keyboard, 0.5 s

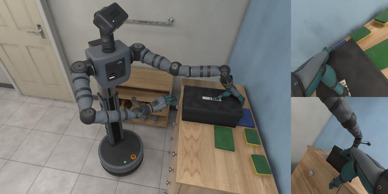R 134 792 784, 60 68 43, 62 -73 28, 96, tips 15 -12 123, 21 106 124, 4 106 125, -13 107 121, -28 103 103. L 482 760 753, -17 98 -3, -97 -17 15, 96, tips 18 38 104, 21 -130 107, 4 -130 108, -12 -131 105, -31 -125 83. Camera 855, 0 69 73, 100 -1 0

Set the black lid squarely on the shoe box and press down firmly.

R> a7 r5 s14 L> r24 w1 thumb -2 -2 2
